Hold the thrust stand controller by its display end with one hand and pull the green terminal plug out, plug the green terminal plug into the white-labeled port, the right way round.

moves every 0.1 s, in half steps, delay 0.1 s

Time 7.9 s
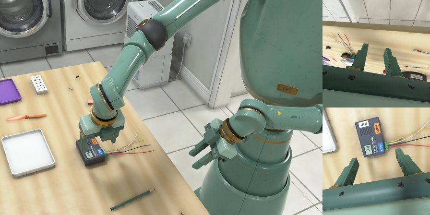C538 R475694452488597523588500548079e507632506 L545695443444583500517512402034e645651461

hold
hold
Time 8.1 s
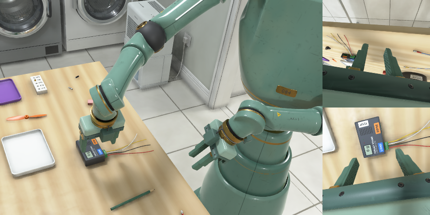C538 R475694452488597523588500548079e507634507 L545695443444583500517512402034e645653461

L502502499
hold
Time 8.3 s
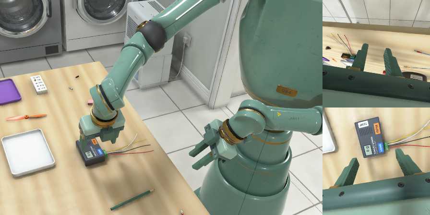C538 R475694452488597523588500547079e507634507 L545695443444583500517512402034e645653461

L500500500
R500498500
Re496506501 Le500508500
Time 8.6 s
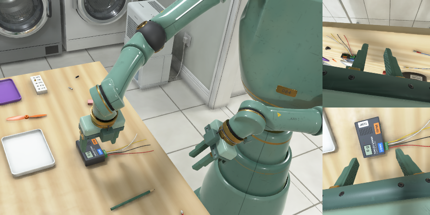C538 R475694452488597523588500548079e507634507 L545695443445583500517512402034e645653461

Re495512504 L500498500e499516498
Re491518505 Le499524498
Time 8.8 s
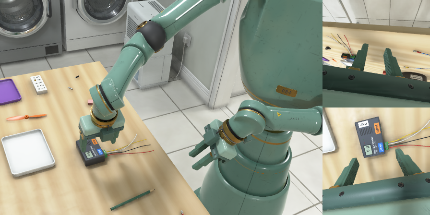C538 R475694452488597523588500547079e506634507 L545695443445583500517512402034e645653461

R500498500e489520505 Le499526496
Re487524506 Le498532494
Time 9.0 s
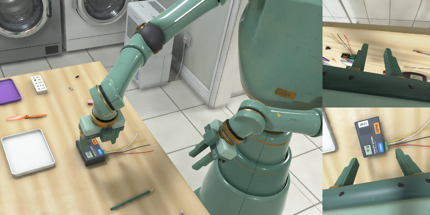C538 R475694452488597523588500548079e505637508 L545695443444583500517512402034e645657461

Re487528506 Le496536493
R500498500e485528504 L502498499e496540493
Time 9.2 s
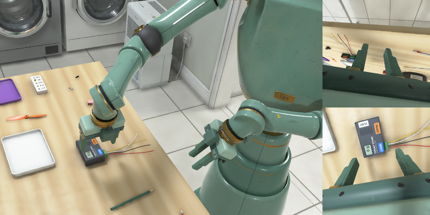C538 R476694452488597523588500548079e504638508 L545695443444583500517512402034e645659460

Re483528505 Le494540493
Re480526503 Le492540494
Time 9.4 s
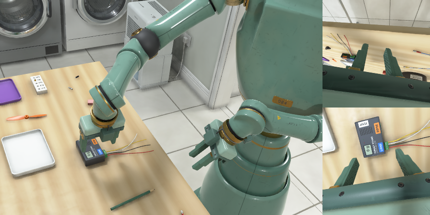C538 R475694452488597523588500548079e502642508 L545695443444583500517512402034e644663460

R501498502500500500500e480524503 Le490540493
Re480522503 Le488540493
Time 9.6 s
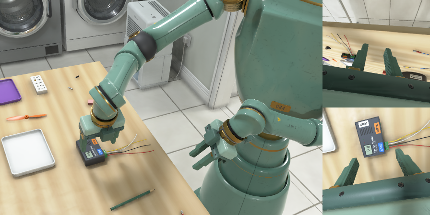C538 R476694452488597523588500548079e500644509 L545695443444583500517512402034e644668459

R500500500e480520502 Le488540493
Re479516500 L500500500e486538494
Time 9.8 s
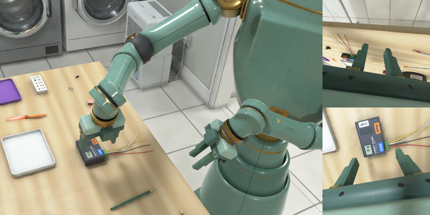C538 R476694452487597522588501548079e498647509 L545695443444583500517512402034e642672458

R500500500e482514501 Le486532496
Re484510500 Le488528495
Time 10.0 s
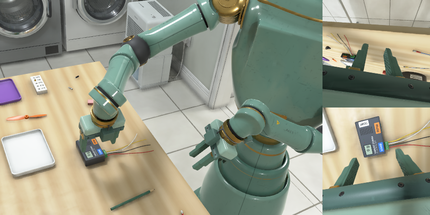C538 R476694451487597522588501548079e496649510 L545695443444583500517512402034e641676457

R499500502e485506500 L501500502e491522496
Re489506499 Le493516498
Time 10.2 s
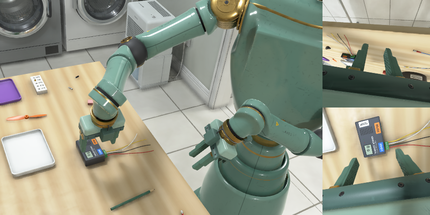C538 R475694452487597522588500548079e493650510 L545695443444583500517512402034e639680457

L500502500
hold
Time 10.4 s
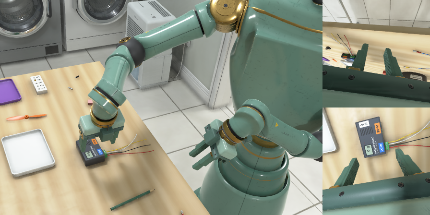C538 R475694452488597523588500548079e493651510 L545695443444583500517512402034e639681457

hold
R502502499
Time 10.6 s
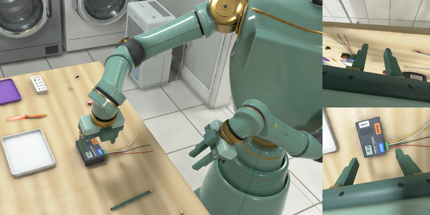C538 R475694452488597523588500547079e493651510 L545695443444583500517512402034e639681457

hold
hold
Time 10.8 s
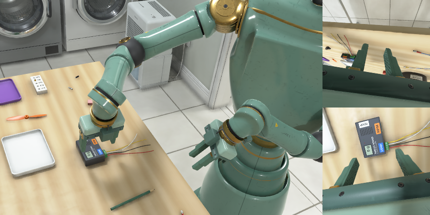C538 R475694452488597523588500547079e493651510 L545695443444583500517512402034e639681457

R497508505500500500492
R492518508e498504507
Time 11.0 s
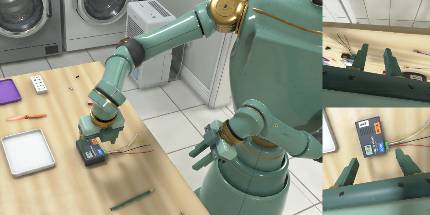C538 R475694452488597523588500547078e493651510 L545695443445583500517512402034e639681457

R486530510e498506509
R484536511500502500500 L500498500
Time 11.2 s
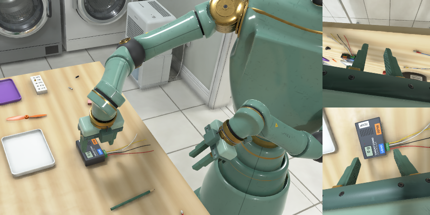C538 R474697453488597523588500547071e493652511 L545695443445583500517512402034e639682457

R489536511
R494532510
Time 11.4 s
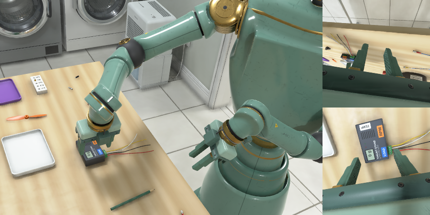C538 R473700453488597523588500547071e493653511 L545695443445583500517512402034e639682457

R498524507
R499516504
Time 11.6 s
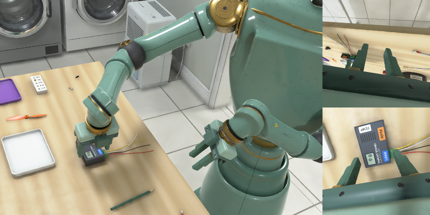C538 R472703454488597523588500547071e494654512 L545695443445583500517512402034e639681457

R499508502
hold
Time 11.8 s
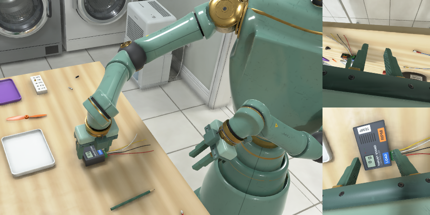C538 R472705455488597523588500547071e494655513 L545695443445583500517512402034e639681457

hold
R500500500500500500476
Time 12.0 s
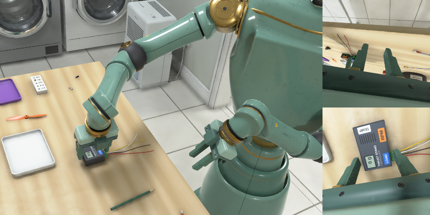C538 R472706455488597523588500547071e494655513 L545695443444583500517512402034e639681457

hold
hold
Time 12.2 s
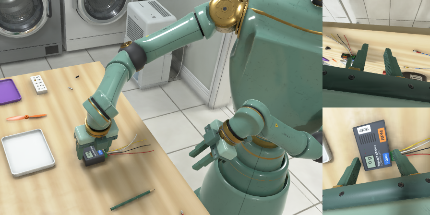C538 R472705455488597523588500547059e494655512 L545695443445583500517512402034e639681457

hold
hold
R501500502
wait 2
R512500499501508502500 L492502502499504502500e502498491
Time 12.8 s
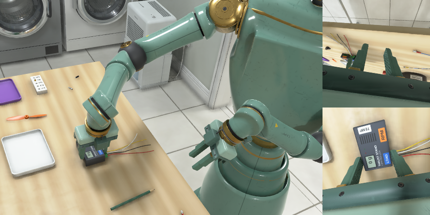C538 R472706455488597523588500547060e494655513 L545695443445583500517512402034e639681457

R526500497501516502500 L484504502497508505500e502492479
R544500494500522500500 L476506503496512507500e502488470
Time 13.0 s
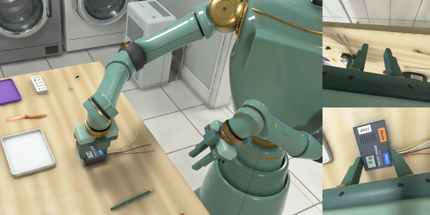C538 R472705455488597523589500545060e494655512 L544695443444583501516511402034e639681456

R558500492499528498500 L469508502494514510500e500488477
R562500493499532498500 L468510503495516512500
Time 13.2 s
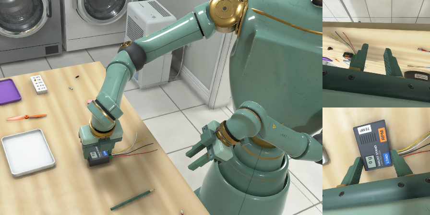C538 R477705454490597524593501537060e494655512 L541696443442582502512510401034e639680453

R563500495500532500500 L468510505495518512500
R561500495502532499500 L471510506493518512500
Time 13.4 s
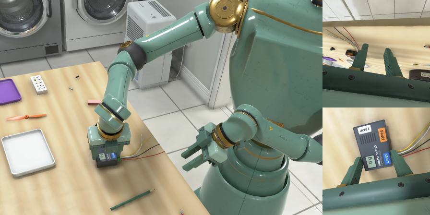C538 R483706453493597525597501526060e494654512 L538697444439579504506509401034e638679451

R560500494501532498500 L472510506493518512500
R562500493499532498500 L474512505493518512500
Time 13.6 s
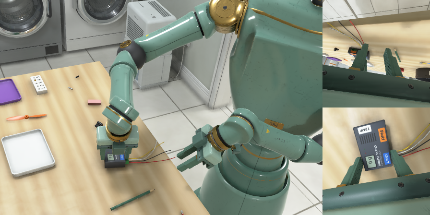C538 R489706453495596526599501515060e494654511 L535699444436577506498506400034e638678451

R562500493499532498500 L476512505495518512500
R555500495499528498500 L480510503494514510500
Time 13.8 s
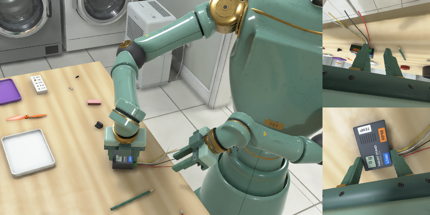C538 R496706452499597526600501502060e494653510 L532700445434574508492504400034e637678450

R545500496499524498500 L485508504496512507500
R533498499500518500500e503506495 L487508504497508505500
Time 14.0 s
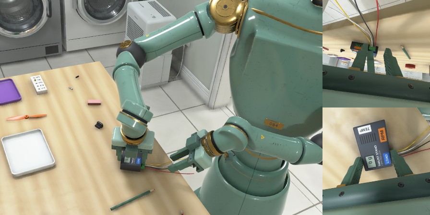C538 R503706451503597526599500489060e494652509 L529702445431572511485501401034e636677450

R523498500500512500500 L488510503
hold
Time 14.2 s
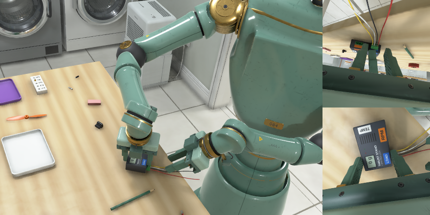C538 R506706451504597525599500484060e494653509 L528702445431571512482500402034e636677450

R502498501
hold
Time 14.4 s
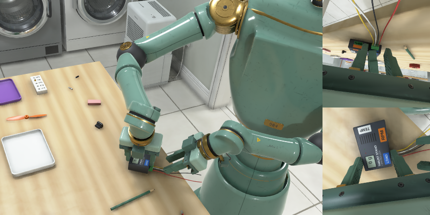C538 R507706451504597525598500482060e494653508 L527703445431571512482500402034e635677450

hold
hold
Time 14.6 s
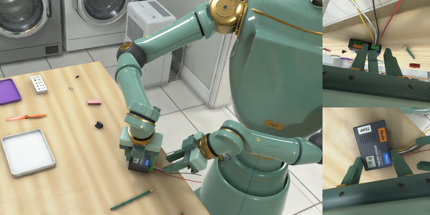C538 R507706451505597525598500482060e494653509 L527703445431571512482500402034e635677450

hold
R500498500
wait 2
L494504502500500500494
L487510504
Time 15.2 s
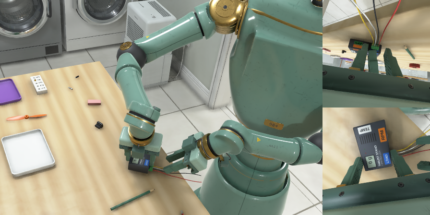C538 R507706451504597525598500482060e494653508 L527703445431571512482500402034e636677450

L477516506
L471518506501500502500e478484502
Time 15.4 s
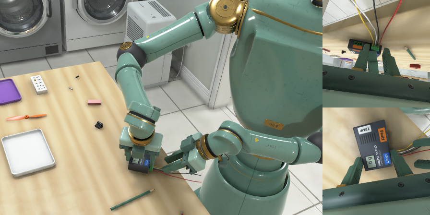C538 R507706451504597525598500482060e494653508 L525704446431571512482500402028e634676451

L471516506e478480496
L476514505e482480495
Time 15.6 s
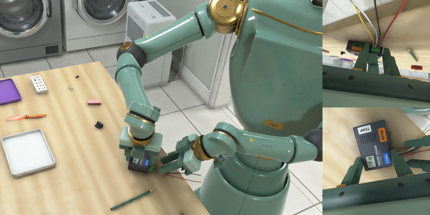C538 R507706451504597525598500482060e494653508 L521707446430570513482500402028e630673451

L483508505
L490504501
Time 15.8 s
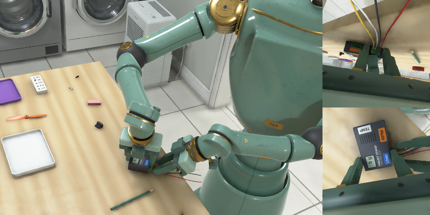C538 R507706451504597525598500482060e494653509 L519708447430570513482500402028e629672451

L494502502
L498500501
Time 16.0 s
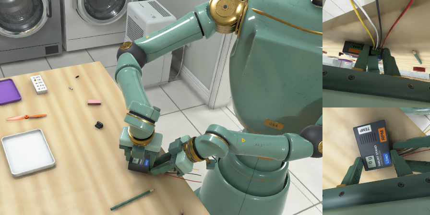C538 R507706451504597525598500482060e494653508 L518709447430570513482500402028e628671451

hold
L502498499498498501472
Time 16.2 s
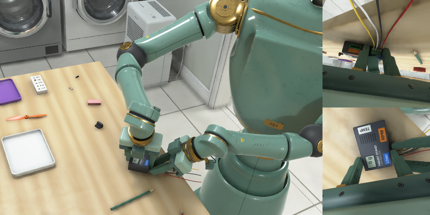C538 R507706451505597525598500482060e494653508 L518709447430570513482500402028e628671451

hold
L501500502500500500500
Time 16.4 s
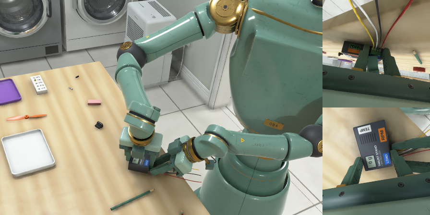C538 R507706451505597525598500482060e494653508 L518709447430570512483499402024e628671451

hold
hold
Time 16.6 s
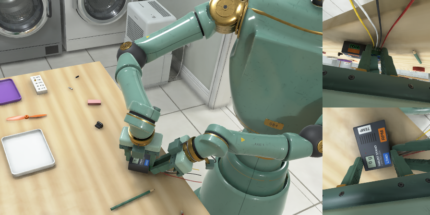C538 R507706451504597525598500482060e494653509 L518709447430570512483499401019e628671451

hold
L506498500
L512496499499500498500
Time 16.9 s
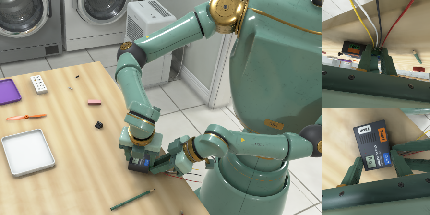C538 R507706451505597525598500482060e494653509 L518709447430570512483500401019e628671451

L512494499499500496500
L512496499
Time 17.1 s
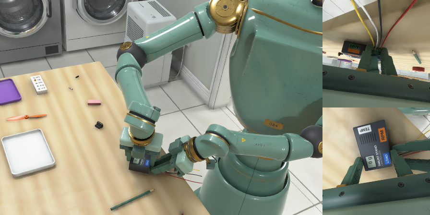C538 R508706451506597525598499482060e494653508 L519708447430571512483500401019e629672451

L510496499
hold
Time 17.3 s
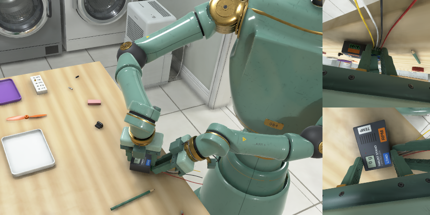C538 R508705451507597525598498482060e494653508 L519708447431571511483500401019e629672451

R490500503502502506500 L508498500499502498500
hold
R490500501
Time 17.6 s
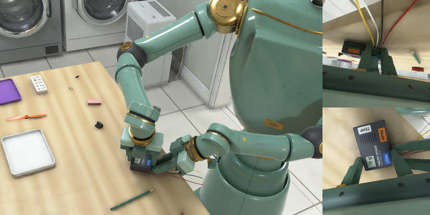C538 R508705451507597525598497482060e494653508 L519708447431571512483500401019e629672451

L508498498
L506498492499506498500
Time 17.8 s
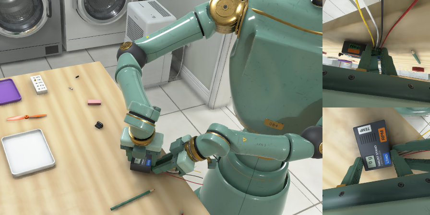C538 R508705451507596525598497482060e494653508 L519708447431571512483500401019e629672451

L507496488499510498500
L507496488499508498500
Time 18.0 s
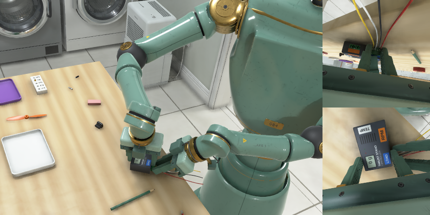C538 R508705451507597525598498481060e494653508 L519708446431571515479500402019e628671450

R491500505
hold
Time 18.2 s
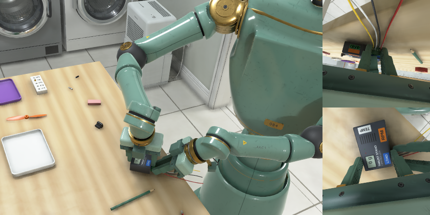C538 R508705450507597525598498481060e494653508 L519708446432571516477500403019e628670449

hold
hold
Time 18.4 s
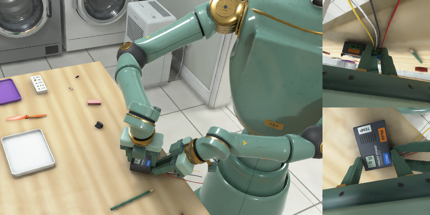C538 R508705450507597525598498481060e494653508 L519708446431571516477500403019e628670449

L507500496
L508500492
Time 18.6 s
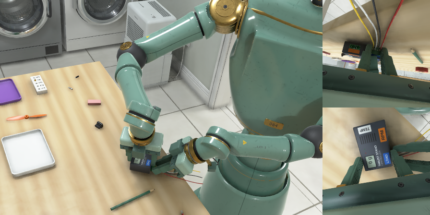C538 R508705451507597525598498481060e494653508 L519708446431571516477500403019e628670449

L508500492
hold
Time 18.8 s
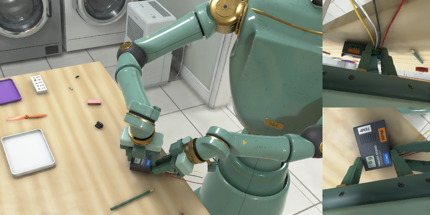C538 R508705450507597525598498481060e494653508 L519708446431571516477500403019e628670449

hold
L511498501498490499500
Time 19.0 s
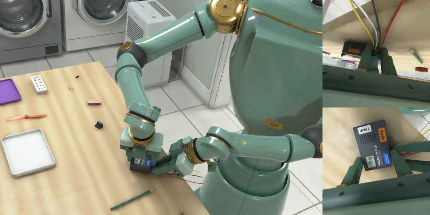C538 R508705450507597525598498481060e494653508 L519708446431571516477500403019e628670449

L515496508497482497500
L512496507499488498500
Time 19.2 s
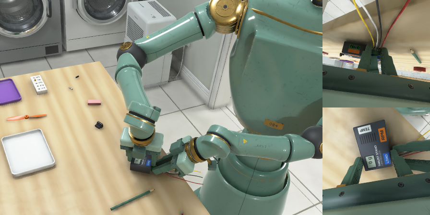C538 R508705451507596525598497482060e494653508 L520708446431571512482499402019e629671450

L509496504
hold
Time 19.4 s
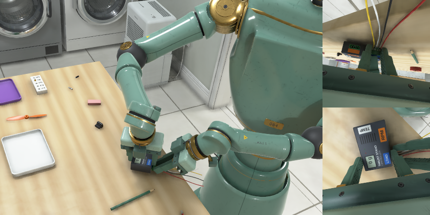C538 R508705451507596526598497482060e494653508 L520708447431571509486499401019e630673451

L509496502499500498500
hold
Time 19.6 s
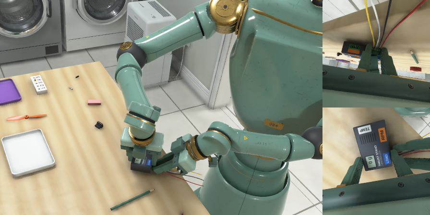C538 R508705451508596526598497482060e494653508 L520708447431571509486499401019e630673451

hold
hold
